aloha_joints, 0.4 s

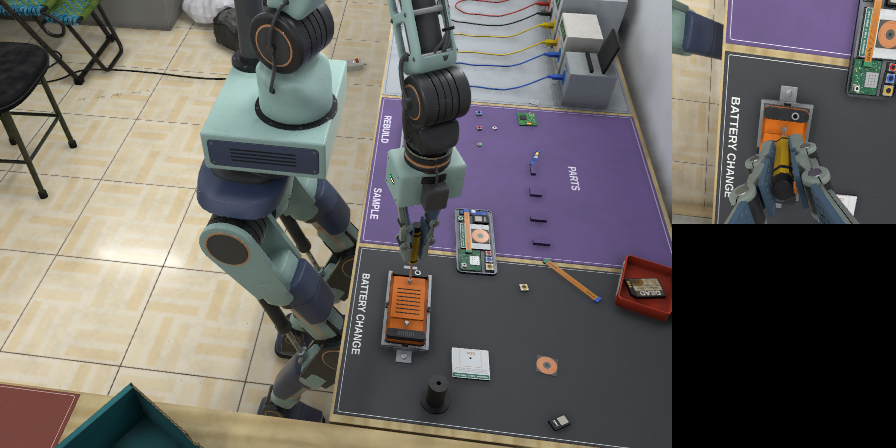R joints 23 16 -27 130 12 37 8, 265 -258 114, -1 1 -100, 92 39 -1, 13. Torso joints 348. Base. Camera 246 -943 856, -11 69 -72, 99 15 0
[0.401, 0.278, -0.471, 2.277, 0.206, 0.638, 0.143, 0.10, 0.348, 0.000, 0.000, 0.000]

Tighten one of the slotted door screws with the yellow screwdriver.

[0.419, 0.272, -0.451, 2.279, 0.191, 0.635, 0.042, 0.00, 0.348, 0.000, 0.000, 0.000]
